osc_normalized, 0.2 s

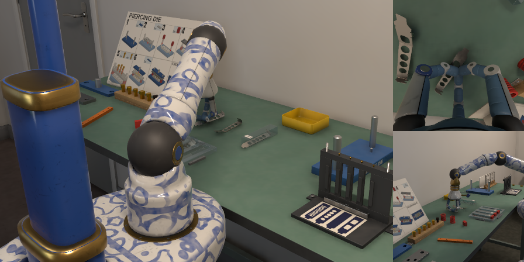R 551 395 13, 2 9 -100, 2 100 9, 0, tips 0 -7 132, 6 4 134, -7 4 134. Base. Camera -522 -790 663, 61 69 -40, 74 -67 -4

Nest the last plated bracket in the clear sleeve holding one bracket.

[0.001, 0.001, 0.069, 0.000, 0.000, 0.000, 1.00, 0.000, 0.000, 0.000, 0.000, 0.000, 0.000, 0.000, 0.000, 0.000, 0.000, 0.000, 0.000]
